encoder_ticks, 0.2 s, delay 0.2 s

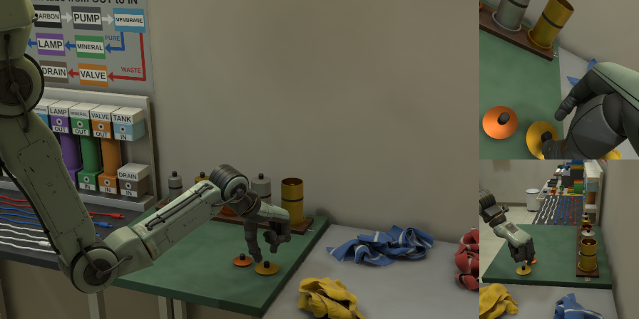R joints 18 10 101 8 -72 -12, 634 -128 55, 4 0 -100, 99 -10 4, 19, tips 19 29 149, 20 83 151, 8 53 90, -13 49 80. Torso joints 672. Base. Camera -595 -1107 895, 71 61 -36, 64 -77 -4
2252,2164,3194,2144,1225,1913,19,19,29,149,20,83,151,8,53,90,-13,49,80,672,0,0,2048

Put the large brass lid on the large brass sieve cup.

2252,2163,3186,2143,1232,1911,18,19,31,149,20,81,151,8,53,89,-14,49,80,672,0,0,2048
